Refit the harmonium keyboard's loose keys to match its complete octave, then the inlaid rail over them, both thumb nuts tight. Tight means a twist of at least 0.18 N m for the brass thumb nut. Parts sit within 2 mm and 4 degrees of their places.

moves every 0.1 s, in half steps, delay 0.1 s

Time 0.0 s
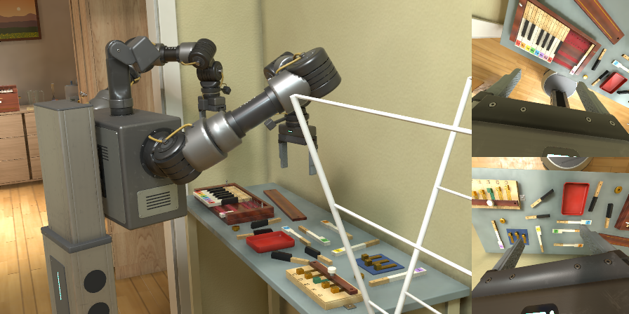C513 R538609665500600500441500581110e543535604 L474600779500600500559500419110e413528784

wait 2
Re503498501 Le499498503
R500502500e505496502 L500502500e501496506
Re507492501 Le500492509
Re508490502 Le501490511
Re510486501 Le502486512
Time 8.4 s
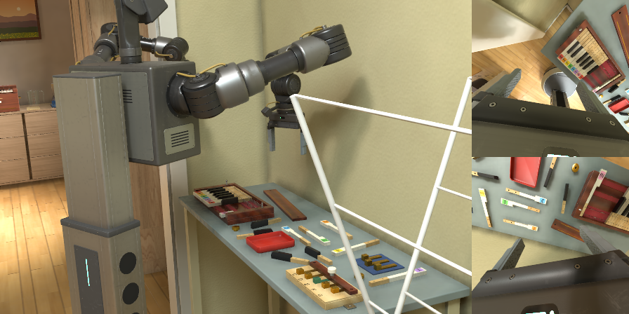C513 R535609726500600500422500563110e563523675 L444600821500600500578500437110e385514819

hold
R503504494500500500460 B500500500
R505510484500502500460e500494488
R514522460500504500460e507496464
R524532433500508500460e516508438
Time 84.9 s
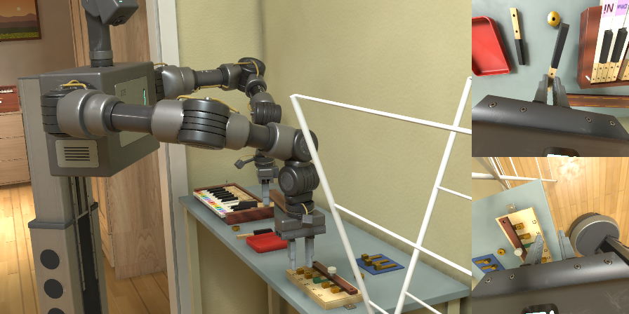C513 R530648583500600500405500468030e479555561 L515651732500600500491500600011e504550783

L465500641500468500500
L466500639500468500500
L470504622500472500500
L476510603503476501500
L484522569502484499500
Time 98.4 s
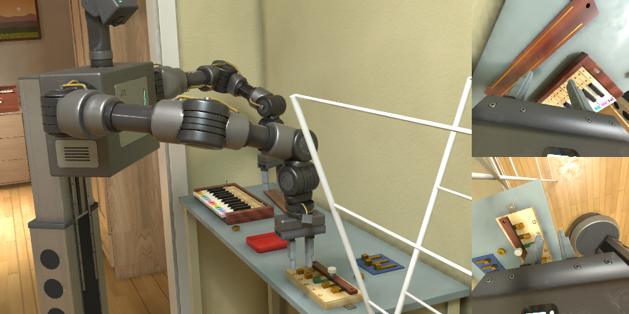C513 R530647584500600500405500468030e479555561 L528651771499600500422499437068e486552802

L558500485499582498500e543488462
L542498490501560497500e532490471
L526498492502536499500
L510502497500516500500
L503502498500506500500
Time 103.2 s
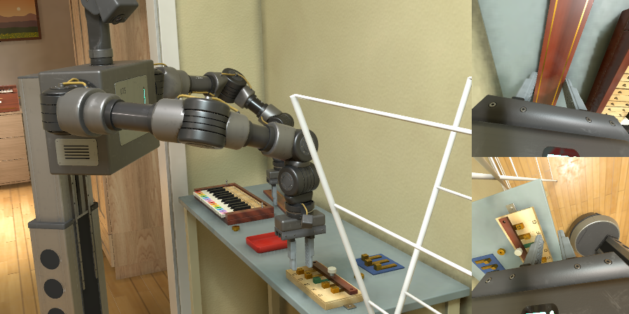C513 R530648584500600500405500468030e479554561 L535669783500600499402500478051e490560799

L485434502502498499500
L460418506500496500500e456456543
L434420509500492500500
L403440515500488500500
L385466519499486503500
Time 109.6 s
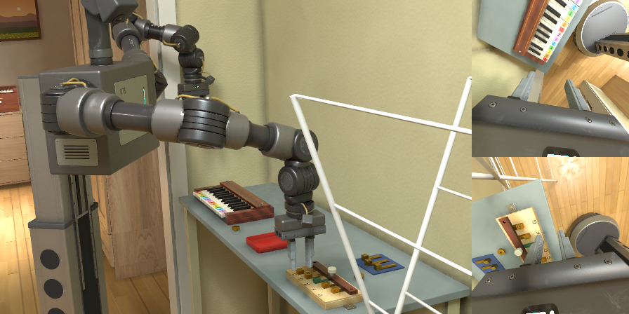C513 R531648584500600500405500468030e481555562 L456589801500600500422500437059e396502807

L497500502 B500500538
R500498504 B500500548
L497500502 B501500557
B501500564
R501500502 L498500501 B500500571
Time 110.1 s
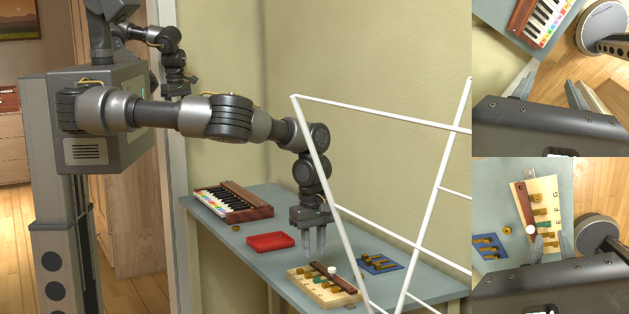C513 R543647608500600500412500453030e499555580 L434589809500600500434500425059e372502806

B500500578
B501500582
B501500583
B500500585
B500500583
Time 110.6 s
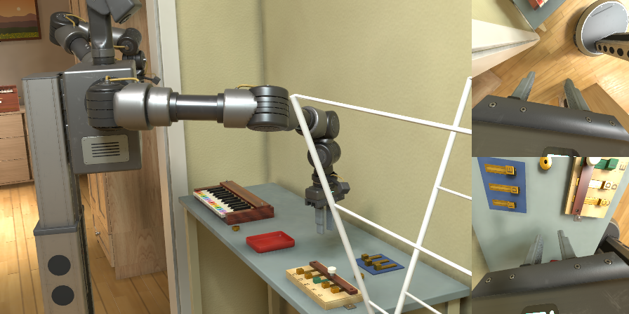C513 R555648653500600500429500430030e520555614 L394589815500600500457500410059e334503794

B501500581
B501500576
B500500572
B500500565
B501500556
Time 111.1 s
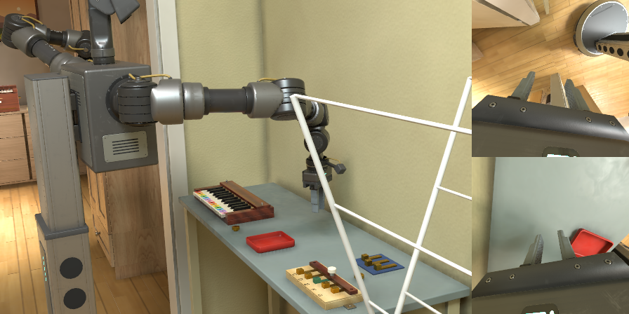C513 R554648698500600500450500413030e531555650 L355589810500600500484500401059e304503774

R501500497 B501500548
B500500539
L503498501 B500500528
R501500497 L502498499 B500500516
R502500495 L504498500
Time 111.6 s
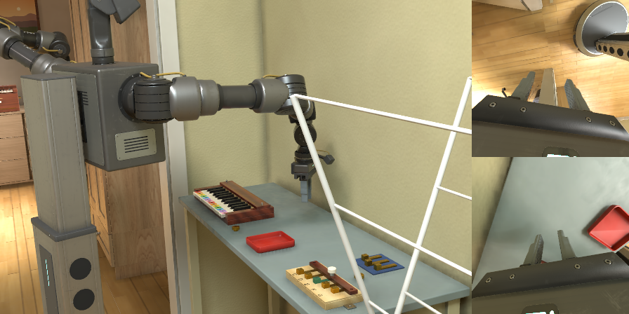C513 R548647720500600500463500407030e533555667 L335589803500600500498500400059e292502762

L504500500
hold
hold
hold
hold
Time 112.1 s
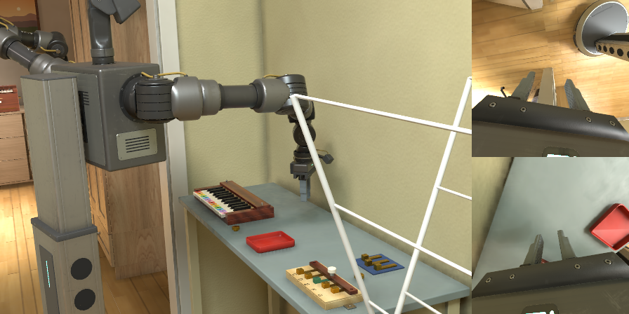C513 R549648721500600500464500407030e533555667 L335589803500600500498500400059e292502762

L502502499
L505510502499500498500
L514524504497500495500
L520540507494500490500e490542531
L529554511492502486500e488560544
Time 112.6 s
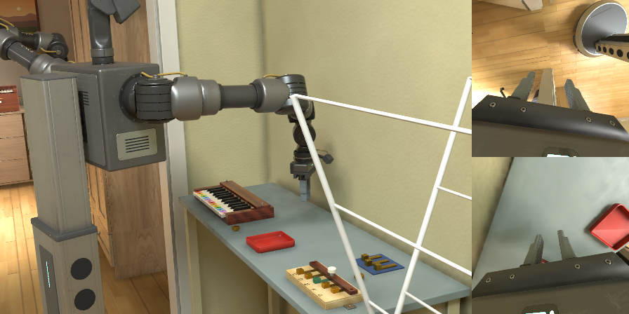C513 R549648720500600500464500407030e533555666 L337592803502600499498499400059e291506765

L541568511489502485500e488576557
L554578511489504485500e497584568
L568586510488506486500e506592579
L580590508487508485500e518596584
L592594505488510486500e537600594
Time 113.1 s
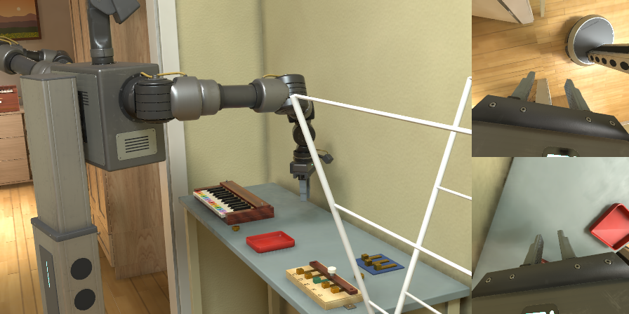C513 R549648720500600500464500407030e533555666 L349610806514598489494490401059e291526782

L600592503489514488500e549598594
L608586501491518492500e569594599
L610580500494520497500e584582600
L613572501499524498500e601570597
L608566501504526503500e610552590
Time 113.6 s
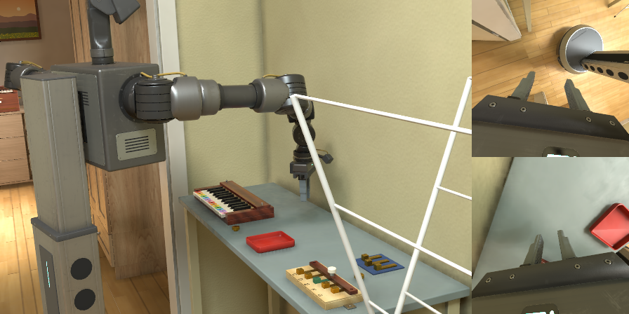C513 R548647721500600500464500407030e533554666 L373631807519596479480482404059e308548806

L601554505507526505500e616536579
Re502500499 L593544507511526508500e620518570
L584532515514524508500e618504560
L573520523518522508500e613488549
L561516523519522510500e603484536
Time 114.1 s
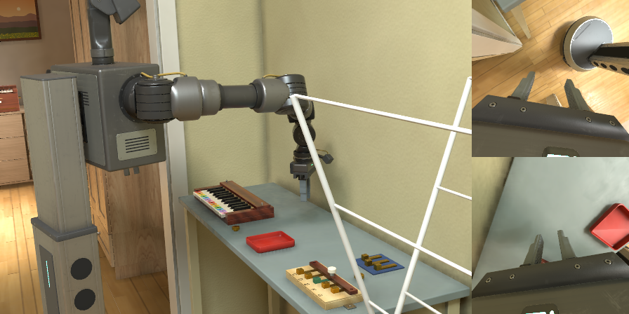C513 R549648721500600500464500407030e533554666 L397643809509598483461488409059e336552822

L551508526521520509500e595478529
L542504527518516508500e580476519
L533498525517512506500e564476512
L523498521514510504500e550482507
L516496516511506503500e532486505
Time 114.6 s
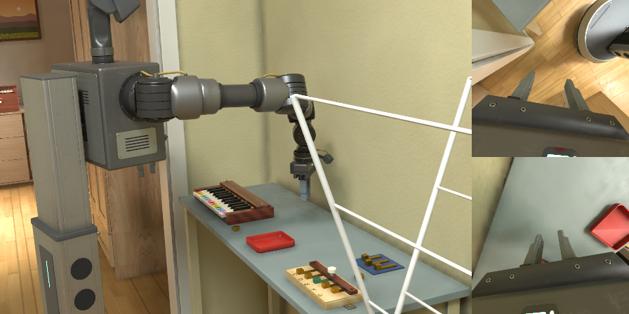C513 R549648720500600500464500407030e533555666 L407644816501600497449498414059e355547827

L509498508
hold
hold
hold
L503498494500502500485
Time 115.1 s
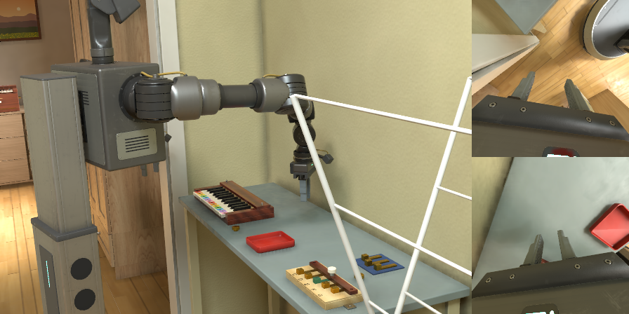C513 R549648720500600500464500407030e533554667 L409644817500600500447500415059e357546828

L512498484
L531500462500500500500
L552500438
L574500410e611494502
L589498393500498500500
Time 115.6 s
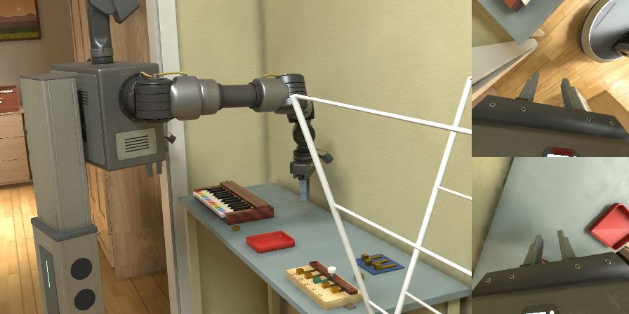C513 R548648721500600500464500407030e533554667 L418644807500600500447500415044e370546828

L596500382
L596498382
L595500383e658502455
L596500382497498499500e655500440
L598500381
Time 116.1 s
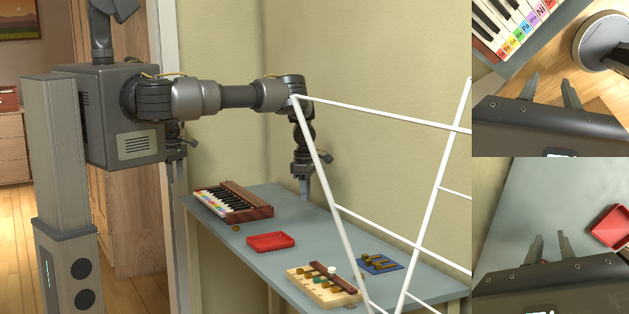C513 R549648721500600500464500407030e533555666 L441644779500600500448500415044e408546820

L596498382500498500500
L596498382500498500500
L596500382
L598500381499498498500e609506395
L596504382e600504389
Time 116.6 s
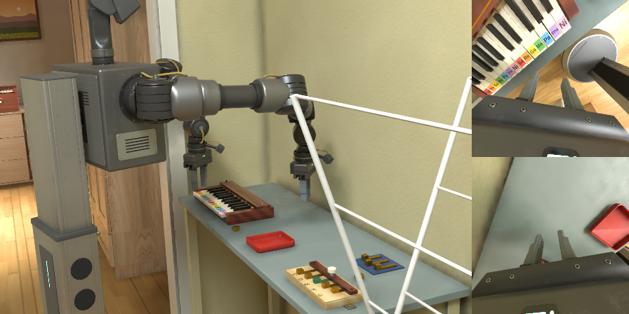C513 R549648720500600500464500407030e533554667 L465644751499600500450500414044e439548798

L596514382
L595530383500498500500
L586548396
L574564412
L549568440
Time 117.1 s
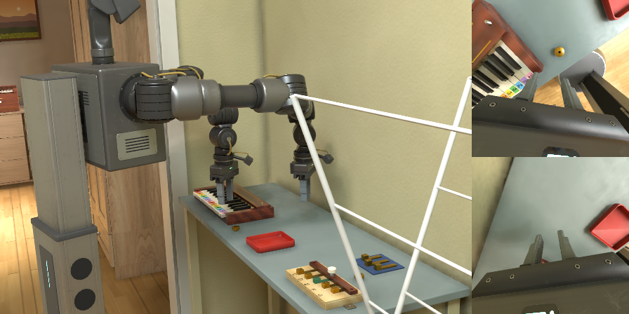C513 R549648720500600500464500407030e533554666 L487652724499600500451499413044e457556770

L527560466
L512542489
L503526498
hold
hold
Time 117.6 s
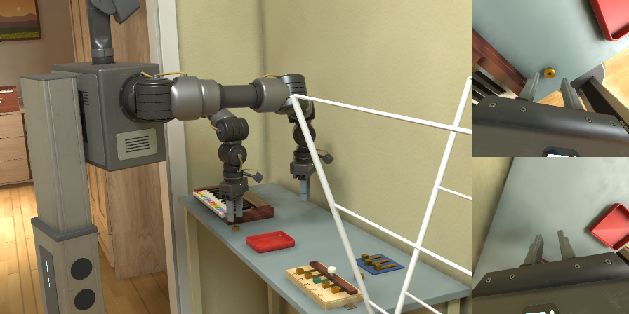C513 R549648721500600500464500407030e533554667 L490662720499600500451500413044e459564763

hold
hold
hold
L499500503
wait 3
L498506501500500500493e503498496
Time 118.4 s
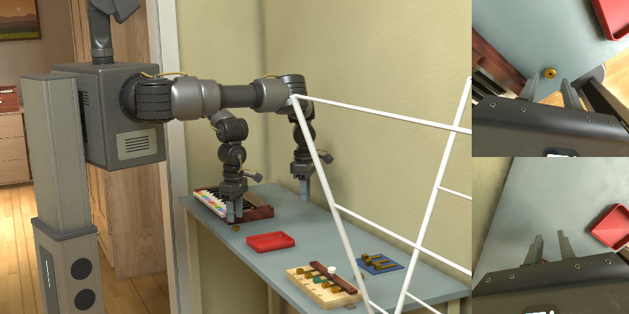C513 R549648720500600500464500407030e533554667 L490662720500600500451500413044e459564763

L500514500
L500528500
L499538498500500500504
L499536498
L500524500
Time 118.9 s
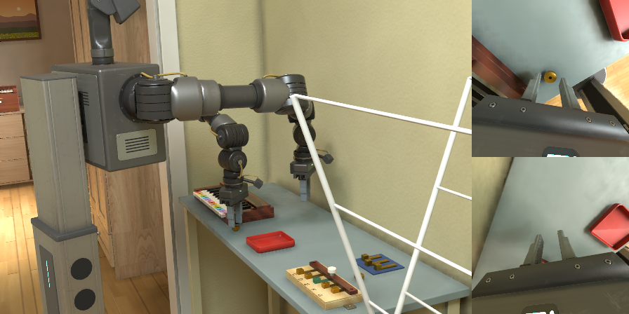C513 R549648720500600500464500407030e533555666 L490668720500600500451500413038e458568761

L498512501
L498504501499500498462
hold
hold
hold
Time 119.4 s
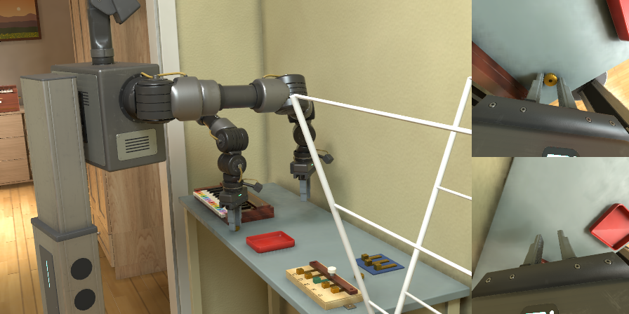C513 R549648720500600500464500407030e533555666 L490670720500600500451500413024e458569762

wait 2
L500498500
L500490500
L499476503500498500500
L499448519500492500500
L498424540501484502500
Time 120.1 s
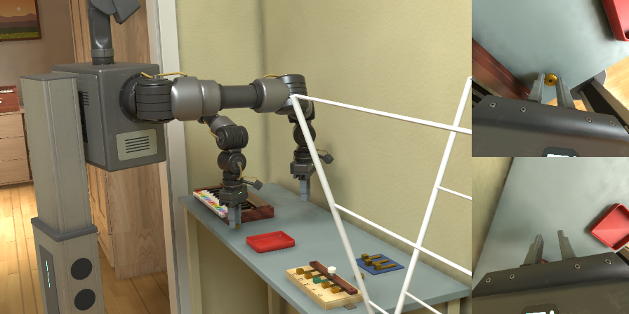C513 R549648720500600500464500407030e533555666 L490665721500600500452500412024e458566764

L495414576500472500500e479436576
L492424608500460500500e467440592
L490450637500448500500
L490478646499444503500
L490496650499442503500
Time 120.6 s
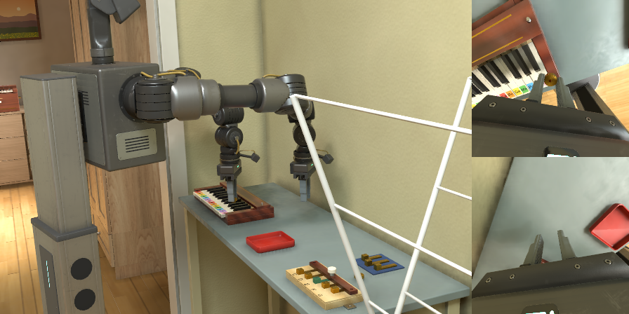C513 R549648720500600500464500407030e533555667 L488650747500600500484500401024e449555785

L490500650500442500500
L490500653502442499500e436498577
L488500654502442499500e443496566
L489498651500442500500e446494555
L491500652500442500500
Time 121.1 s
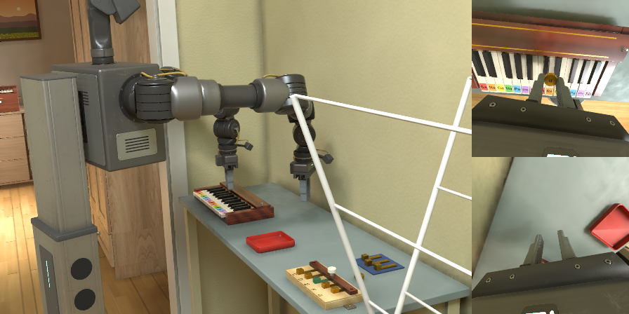C513 R549648720500600500464500407030e533555666 L485651783500600500532500405024e434555803

L490500650500442500500
L489500648502442499500
L489498648502444499500
L491500638502448499500
L493506610501458502500
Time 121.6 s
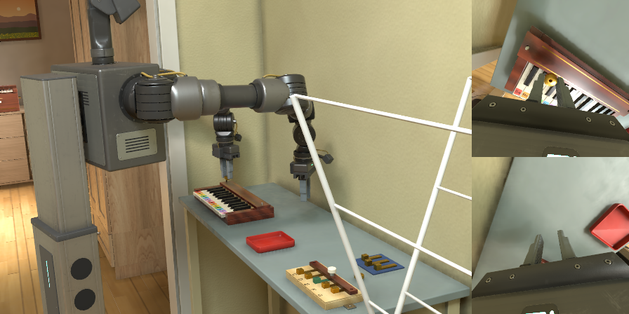C513 R549648721500600500464500407030e533555666 L483650819501600499572499430024e427557808

L496512578503470501500
L498516542503484501500
L499516519502492499500
hold
L500504500
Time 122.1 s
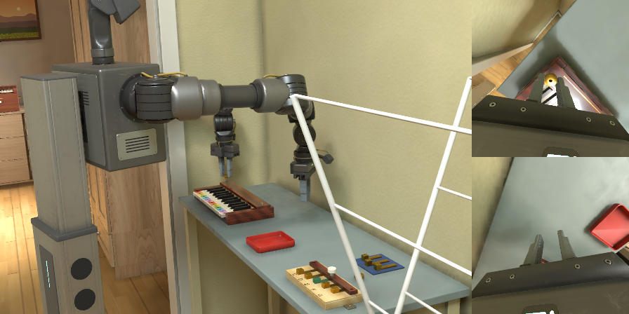C513 R549648720500600500464500407030e533555666 L482654830500600500581500442024e430561805

hold
hold
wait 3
L499502498
L498506497
L498508497
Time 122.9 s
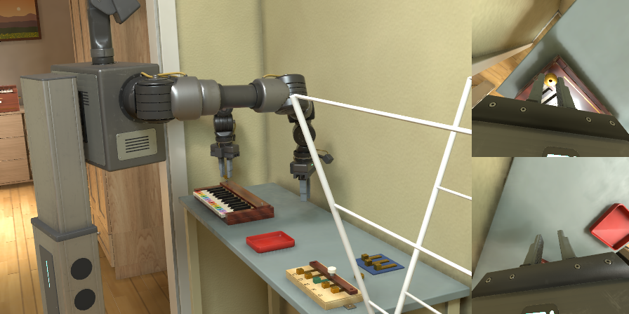C513 R549648720500600500464500407030e533555666 L482654829500600500581500442024e430562805

L499510498
L500510500
L500510500
L500506500
L500504500
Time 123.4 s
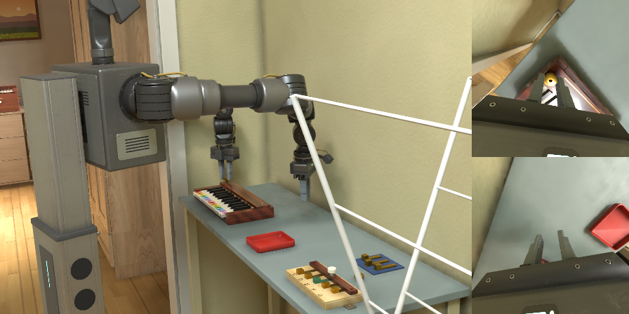C513 R549648720500600500464500407030e533555666 L482656829500600500581500442024e431563805

hold
hold
L500500500500548500500e504486503
L498500501500596500500
L498500501500626500500
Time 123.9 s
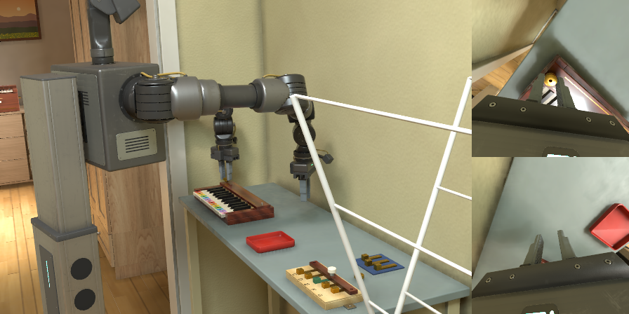C513 R549648720500600500464500407030e533554667 L482656829500600500561500421024e431561805

L498500501500628500500
L499500503501630502500e504490495
L499500503501632502500e504498495
L501500502500630500500e501504497
L501500502500630500500
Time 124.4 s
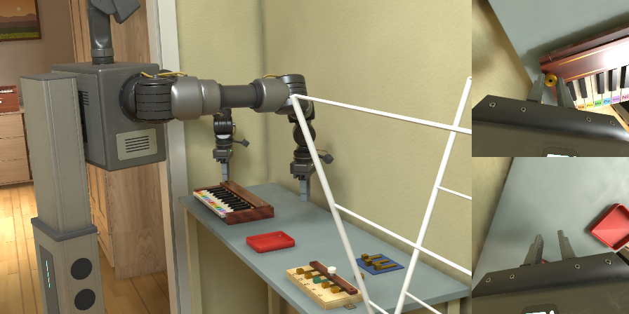C513 R549648720500600500464500407030e533555666 L482657830500600500460500408024e431559805

L501500502500630500500e503500496
L501500502500632500500e500504496
L501500502500630500500e501506497
L501500502500630500500e501502497
L500500500500628500500e502500499
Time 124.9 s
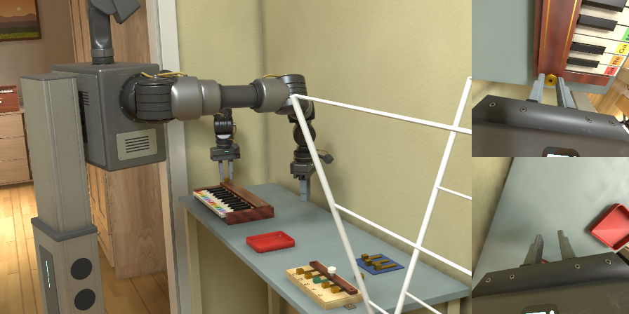C513 R549648720500600500464500407030e533555666 L482657830500600500400500492024e432559804

L502500499500630500500e501502497
L502500499500632500500e501500497
L502500499500632500500e501502497
L502500499500630500500e501500497
L502500499500632500500e499500498
